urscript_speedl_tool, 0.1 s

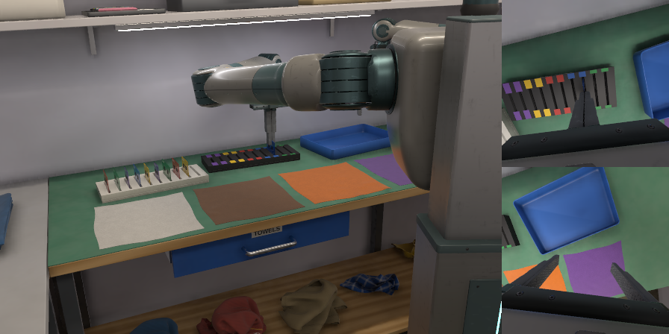R 417 374 1531, 0 100 0, 100 0 -4, 128. L 50 470 1551, 0 100 0, 95 0 30, 0. Base. Camera 534, -1 34 94, 100 4 0

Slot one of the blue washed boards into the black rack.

speedl(in_tool([0.000, 0.000, 0.000, 0.00, 0.00, 0.00]), a=5) # right
rq_move(0) # right
speedl(in_tool([-0.005, 0.002, 0.015, 0.00, 0.00, 0.00]), a=5) # left
rq_move(255) # left
set_base([0.000, 0.000, 0.00])
